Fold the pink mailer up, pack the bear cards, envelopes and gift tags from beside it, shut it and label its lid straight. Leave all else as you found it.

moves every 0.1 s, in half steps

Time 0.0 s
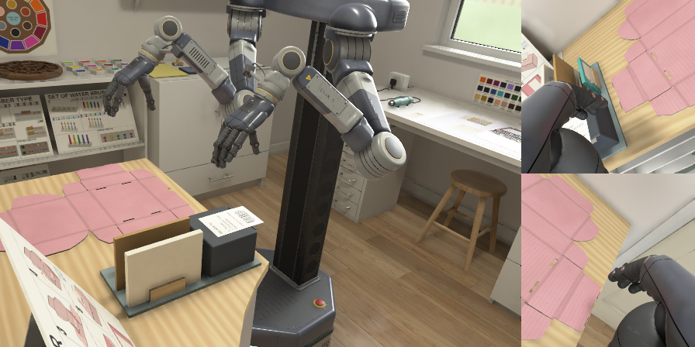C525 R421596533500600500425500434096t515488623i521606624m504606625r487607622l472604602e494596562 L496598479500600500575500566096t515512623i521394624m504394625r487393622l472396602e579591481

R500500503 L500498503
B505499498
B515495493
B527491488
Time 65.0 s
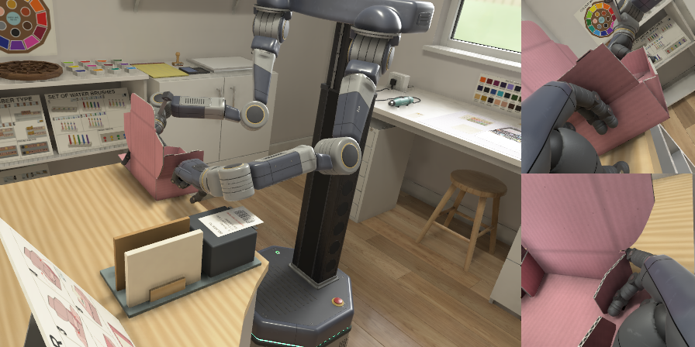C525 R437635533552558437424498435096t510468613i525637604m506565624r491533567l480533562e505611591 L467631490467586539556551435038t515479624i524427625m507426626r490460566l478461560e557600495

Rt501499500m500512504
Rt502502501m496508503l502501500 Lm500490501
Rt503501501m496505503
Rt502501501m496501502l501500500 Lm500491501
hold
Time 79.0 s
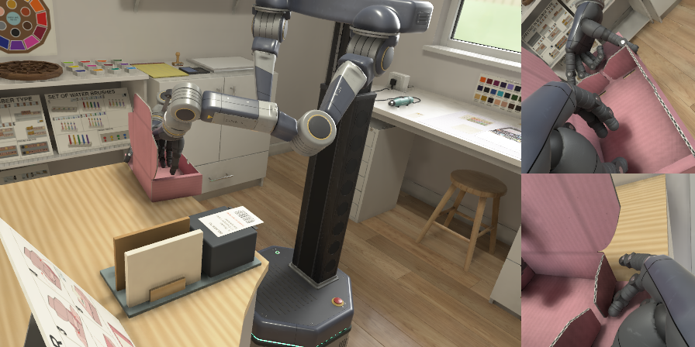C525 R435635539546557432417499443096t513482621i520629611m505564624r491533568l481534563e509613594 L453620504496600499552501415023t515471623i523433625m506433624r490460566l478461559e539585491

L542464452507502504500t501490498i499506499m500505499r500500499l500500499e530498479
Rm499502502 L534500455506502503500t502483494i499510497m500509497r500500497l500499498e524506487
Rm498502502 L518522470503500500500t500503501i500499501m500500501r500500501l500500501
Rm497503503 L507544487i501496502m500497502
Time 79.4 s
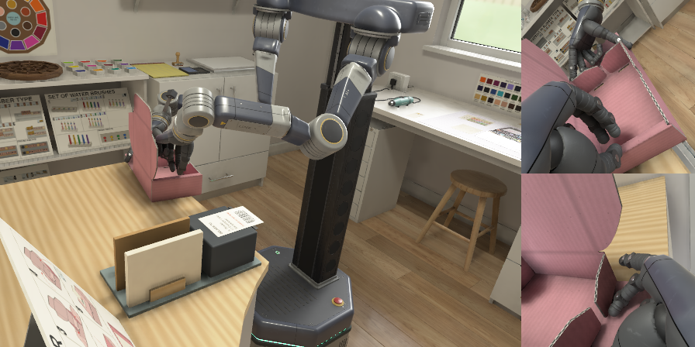C525 R435635539545558432417499444096t513482621i520629611m504563624r491533568l481534563e509613595 L459621496495600502552505415012t516465623i523437625m506437624r490460565l479461559e545586488

L503556497501500496500r500500502l500500501
R507514501m497504503 L500554500503500494500
Rm498505503 L500542500
Rm498506503 L500524500l501500500
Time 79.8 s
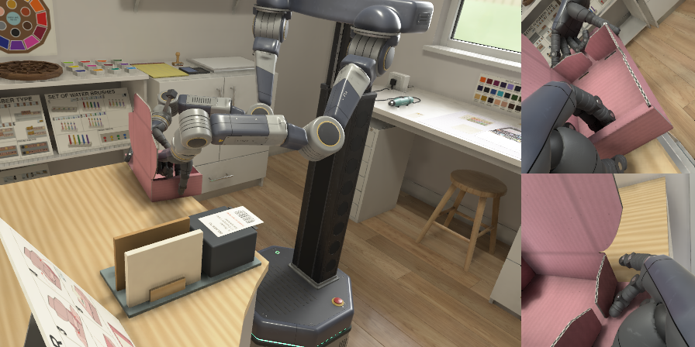C525 R435634539545557432417498444096t513482621i520629611m503563625r491533568l481534563e509613595 L460631495497600504552505415023t515472625i524435626m506434625r490460566l478461559e544588491

Rm499507503 L500506500500500500500
Rm500507503
Rm501507503
Lt500495500i500506500m500504500
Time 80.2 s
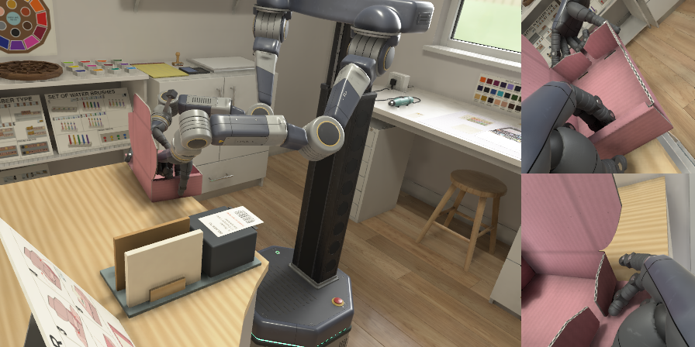C525 R435635539545558432417499444096t513482621i520629611m505564625r491533568l481534563e509613595 L460631495497600504552505415022t515472625i524435626m506434625r490460565l479461559e544588491

Rm500506503 Lt500494500m500505500
Rm499506503 Lt500494500i500502500m500501500
Rm497505503 Lt500494500i500499499m500498500
Rm496505503 Lt500495499
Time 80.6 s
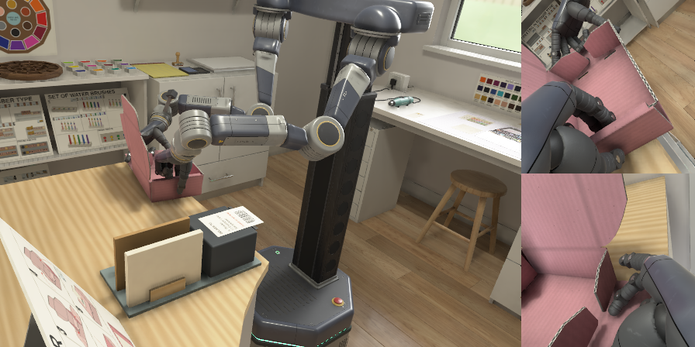C525 R436635539545558432417499444096t513482621i520629611m504564625r491533568l481534563e509613595 L460632495497600504552505415014t515465625i524436626m506435626r490460565l479461559e544588491

Lt500495499
Rm496504503 Lt500493498i499507499m500505498
Rm497504503 Lt502482493i498513496m499512495r500499498l500500498
Rm499504503 Lt503471486i497518494m499516493r500500497
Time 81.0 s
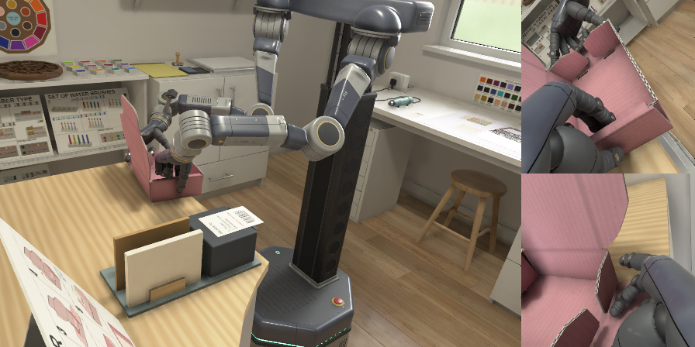C525 R436634539545557432417498444096t513482621i520629611m503564624r491533568l481534563e509613595 L460632495497600504552505415009t515462624i524439625m506438624r490459564l479460558e544588491

Rm500505503 Lt504469484i497517493m499515493r500500497l500500497
Rm501505503 Lt504469484m499513494r500500497
Rm502506503 Li498512495m500510496l501499498
Lr500500497l501499498
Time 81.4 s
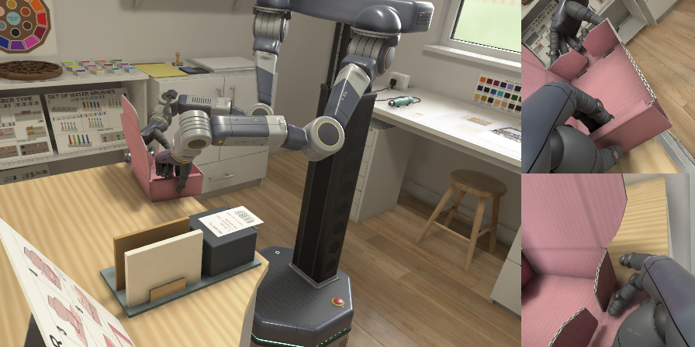C525 R435635539545558432417499444096t513482621i520629611m505564625r491533568l481534563e509613595 L460632495497600503552504415003t515460623i523442624m506441624r490459561l479460555e544588491

Rm500506503 Ll500499498
Rm497507503 Li498513495r500499497l500500498
Rm496507503 L500502503
L499512504r499499498l500499498
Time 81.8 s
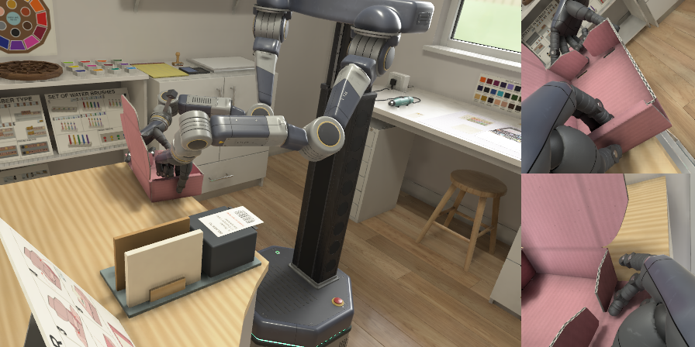C525 R436635539545558432418499443096t513482621i520629611m504565625r491533568l481534563e509613595 L460632495497600504552505415003t515460623i523442624m507441624r490458558l479459553e544588491

Rm496506503 L499524504
L499534504r500499498
Rm497504503 L499542504m498511495l500500499
Rm499502502 L501542504
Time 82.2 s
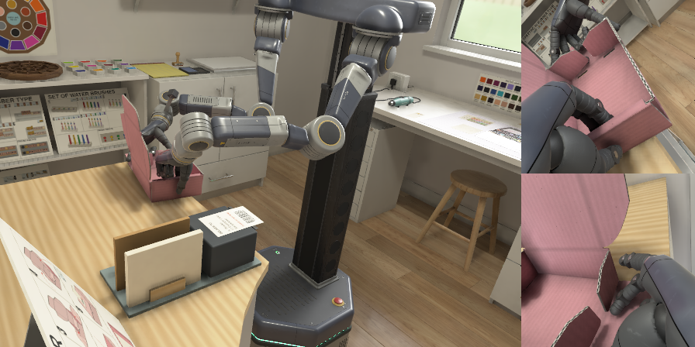C525 R436634539545558432417498444096t513482621i520629611m503566625r491533568l481534563e509613594 L460633495495600503552505415003t516460623i523443624m506442623r490457556l478458551e544588491

Rm500500502
Rm502499502 L500542503
Rm502498502
Rm501498501
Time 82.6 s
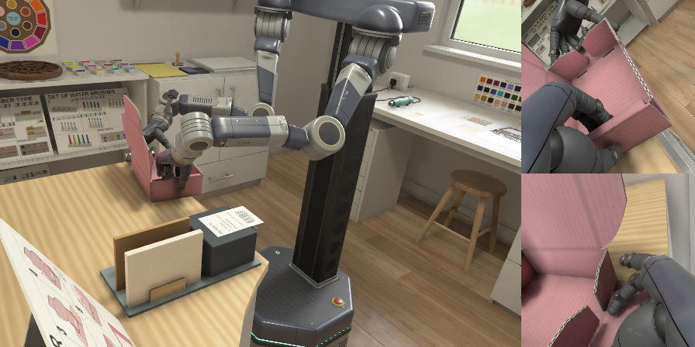C525 R436635540545558432417498444096t513482621i520629611m506565626r491533568l481534563e509613595 L460633495495600503552505414003t515461623i523443624m505442623r490456556l478459551e544588491

Rm499498500
Rm497498499
Rm497499498
Lt503476490i499510497m500508497
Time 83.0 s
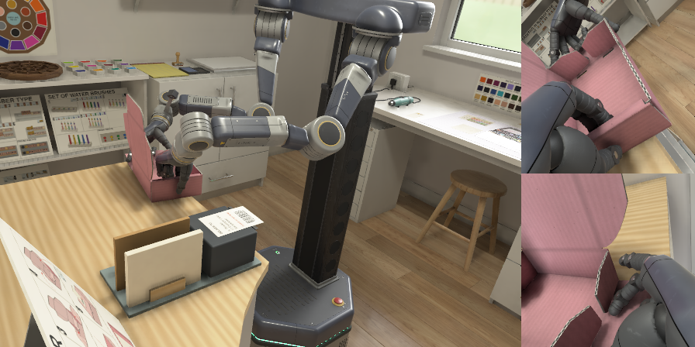C525 R436635539545558432417498444096t513482621i520629611m504565625r491533568l481534563e509613594 L460633495495600503551505414003t515461623i523443624m505442623r490456556l478459551e544588491

Rm497498498 Lt502481493i499507498m501505498
Rm497497500 Lt502485495i499505498m501504499
Rm498497501 Lt501487496i499504499m500502500
Rm500495501 Lt501488496i500503499m500501500
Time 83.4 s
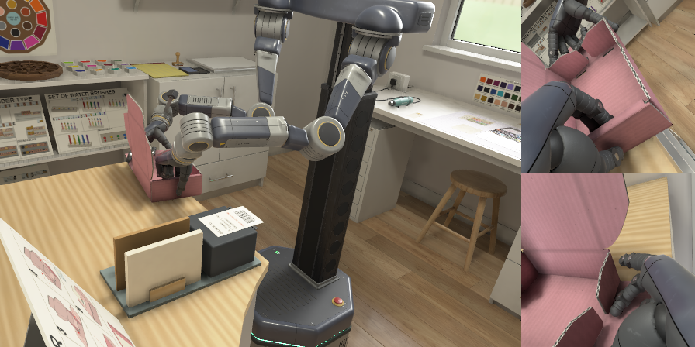C525 R436634539545557432418498443096t513482621i520629611m503565624r491533568l481534563e509613594 L459633495495600503551505414005t515463624i523443624m506442623r490456555l478459551e544589491

Rm501495501 Lt501489496i500502499
Rm502495501 Lt501489497m499500500
Rm502496501 Lt501490497i500501500m500499500
Rm501498501
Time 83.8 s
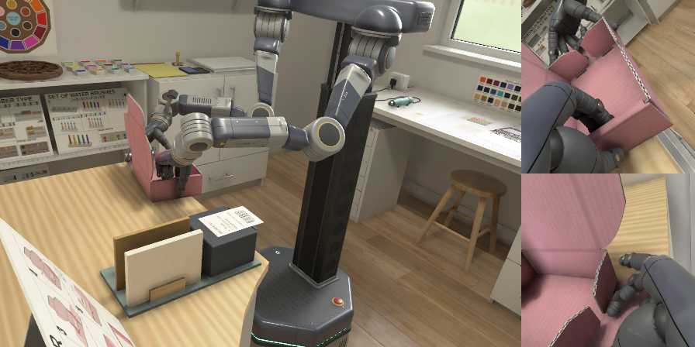C525 R436635539545558432417498444096t513482621i520629611m506563626r491533568l481534563e509613594 L459633496494600502551505414006t516464624i523443624m506442623r490457554l478459551e544589491

Rm499499500 L503526500501498496500t500494498
Rm497501499 L506510500497498500500t500499500i500500499m500501500r500500501
Rm497503498 L507498501494498503500t500501500i500499499m500499500
Rm497506499 L504494501494498500500t500503500i500498500m500498500
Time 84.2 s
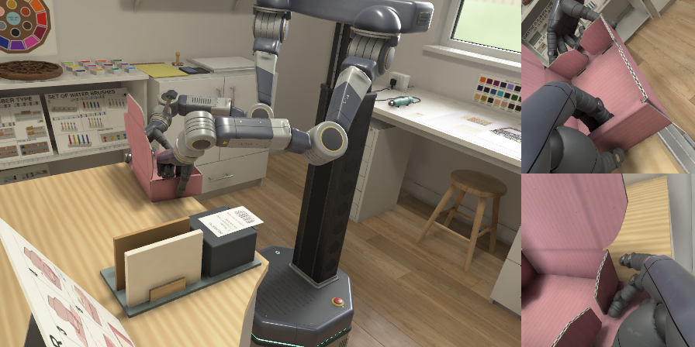C525 R436635538546558432418499443096t513482621i520629611m504562623r491533568l481534563e509613594 L460633495492600498552503415009t516464624i524441624m506440624r490457555l478459551e547591491

Rm496508501 L501482504493500496500t500504500i500497500m500497500r500500499e499486490
Rm496510503 L500462506493500493500t500509500i500493500m500493500r500501501l500501501
Rm497507503 L499446504494500494500t500516500i500482500m500484501r500503503l500501503
Rm499504503 L499438504t500515500i500485501r500501505
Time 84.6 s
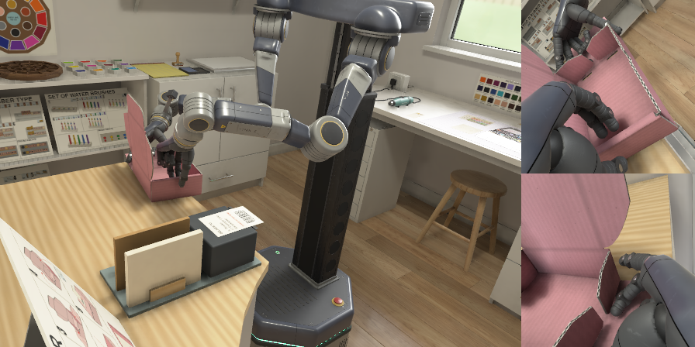C525 R436635538546558432418499443096t513482621i520629611m503564623r491533568l481534563e510613595 L460624496496600494552497415035t516477624i524428624m506428624r490459557l478460553e546587489

Rm501501503 L489446514501500499500i500491501m500491501r500503505l501501505
Rm502499502 L470470535507500499500r500501506
Rm502498502 L459504552508500497500l500500503
Rm501498502 L466546551r500499503l500500502
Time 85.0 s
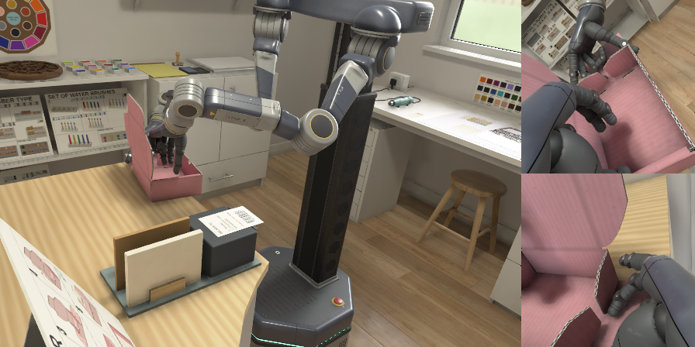C525 R436635539546558432418499443096t513482621i520629611m506562624r491533567l481534562e510613595 L453621504497600498552500415046t515484624i524423625m506423625r490460564l478460557e540584490

R500502508m499499502 L479572538r500500502
R497482517m497502503 L493574518l501500501
R494468531500506497500m497504502 L499560504l501500501e504512510
R499464550499514499500m498503500 L501544501
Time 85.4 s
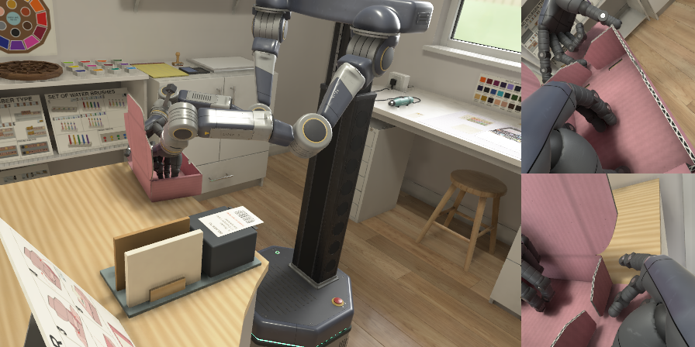C525 R434630543544558431416500446096t513482621i520629611m503565627r491533568l481534563e509613595 L451636507498600498552500415046t515484624i524423625m506423625r491460565l479460559e538588495

R504474549500514500500m500501499 L504528501
R504486527500508500500m501499499 Lt499500500i500499500
hold
Rm501500499 L504518499i501498501
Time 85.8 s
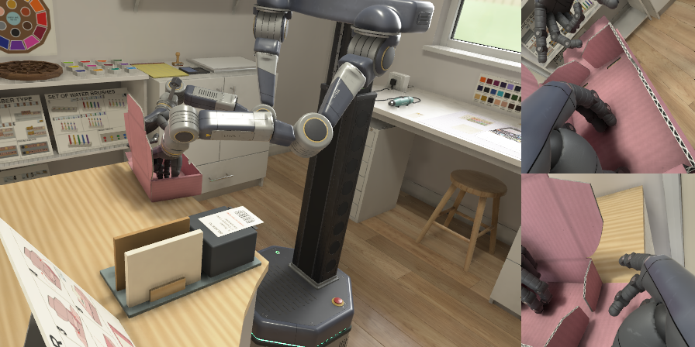C525 R435628549540558429413500451096t513482621i520629611m504565626r491533568l481534563e512615599 L451636507497600498552500415046t515485624i523424625m506423625r491460565l479460559e538588495

Lt500499501
L506518500500500500500i500497501
R501500501
Rt500501500i500497502m500502501
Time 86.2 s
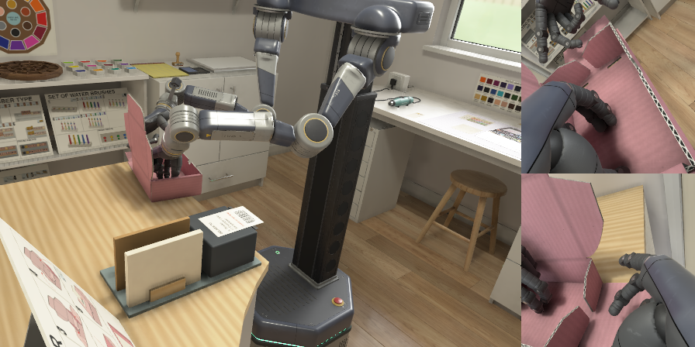C525 R435628549540558429413500451096t513482621i520629612m504565625r491533568l481534563e512615599 L451636507496600498552500415046t515484625i523423625m506423625r491460565l479460559e539588495

Rt501502501i502490507m500511503r500501500
Rt501504501i503485509m501526502r500502500l500501500
Rt501505502i503484509m502532500r499504499l499503498 Li501496501
Ri502487506m502526498r499505497
